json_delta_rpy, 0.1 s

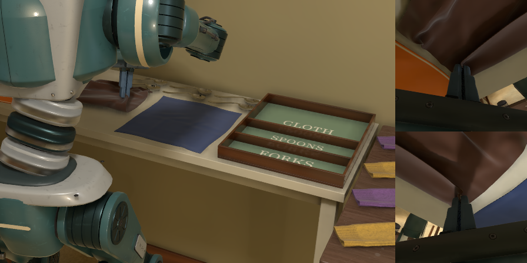R 460 -24 43, -25 6 -97, 52 -83 -19, 3. L 502 164 28, -27 8 -96, -87 -46 20, 2. Base. Camera -992 -493 719, 87 16 -46, 18 -98 1

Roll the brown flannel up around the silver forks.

{"right": {"position": {"x": 0.8, "y": -1.0, "z": -0.7}, "rotation": {"roll": 0.3, "pitch": 1.1, "yaw": 0.0}, "grip": 0.04}, "left": {"position": {"x": 0.4, "y": 1.0, "z": -1.1}, "rotation": {"roll": 0.6, "pitch": 2.0, "yaw": 0.5}, "grip": 0.03}}
